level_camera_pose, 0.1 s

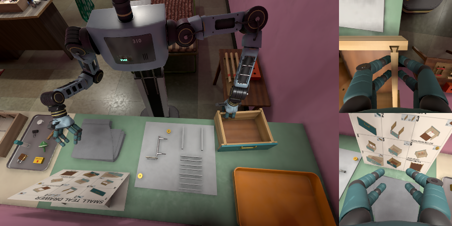R -537 702 235, 11 74 -67, -99 0 -17, 43, tips 18 -30 131, 19 29 131, -19 29 131, -19 -30 131. L 303 852 441, 1 100 0, -2 0 100, 10, tips 19 11 130, 19 -15 131, -19 -14 131, -19 12 131. Base. Camera 947, -5 88 47, 100 6 0
R366675309511574433401500483043t500500500i500500500m500500500r500500500 L576713360501600500498500600010t500500500i500500500m500500500r500500500 B500500500

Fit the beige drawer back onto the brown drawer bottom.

R383681301517568429403501477044t500500499i500501500m500501500r500499500 L576713360501600500498500600036t500519500i500483500m500483500r500519500
